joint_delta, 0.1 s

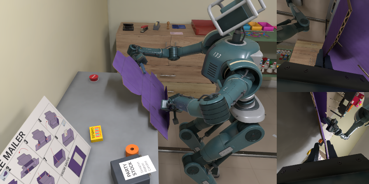R joints 57 30 -44 70 -56 92 -32, 492 -85 104, -35 88 -33, -75 -5 66, 26. L joints 105 59 -133 131 92 -22 -31, 333 103 -15, 9 -67 -74, 99 2 11, 3. Torso joints 277. Base. Camera 435 1119 739, 5 -84 -54, -100 -7 1

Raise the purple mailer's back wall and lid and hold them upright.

R489493495520493477507500 L500499500499496500507497 B500500500
